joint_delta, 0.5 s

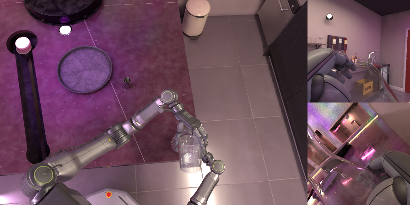R joints 34 8 63 91 -77 1, 668 -28 96, -49 85 -18, 87 50 0, 87, tips 19 2 148, 25 107 149, 5 108 149, -15 109 145, -33 110 129. L joints 55 1 69 93 -94 -21, 621 -87 308, -58 -58 -57, -26 80 -55, 114, tips 18 13 147, 24 -132 144, 5 -123 150, -15 -119 145, -33 -116 126. Torso joints 833. Camera 271 -93 1479, 32 21 -92, 64 -76 5

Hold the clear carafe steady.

R500500500500499503485t498516500i500496501m500499500r500498500l500499500 L499500500503501500493t499466505i498518506m503517501r500500500l500498500
